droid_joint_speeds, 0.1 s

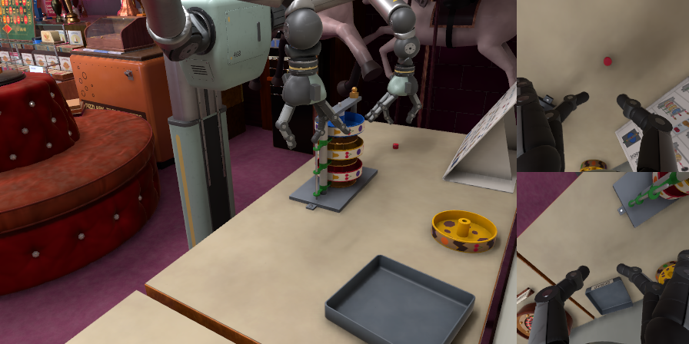R joints 134 46 -134 106 -74 26 83, 512 -317 1047, -1 0 -100, 51 86 -1, 41, tips 0 -30 145, 23 102 129, 0 29 147, -23 98 133. L joints 112 39 -126 98 -66 14 3, 550 260 921, 0 -1 -100, 81 59 -1, 41, tips 0 30 144, 23 -101 131, 0 -29 146, -23 -102 129. Torso joints 731. Base. Camera 942 -1075 1385, -54 73 -43, 82 57 -6

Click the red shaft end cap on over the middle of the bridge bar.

[-0.01, 0.00, 0.00, 0.00, 0.01, -0.01, 0.00, 0.67, 0.000, 0.000, 0.000, 0.000, 0.000, 0.000, 0.000, 0.000, 0.000, 0.000, 0.000, 0.000, -0.36, 0.22, 0.15, -0.07, -0.06, -0.24, -1.21, 0.67, 0.000, 0.000, 0.000, 0.000, 0.000, 0.000, 0.000, 0.000, 0.000, 0.000, 0.000, 0.000, 0.004, 0.000, 0.000, 0.00]
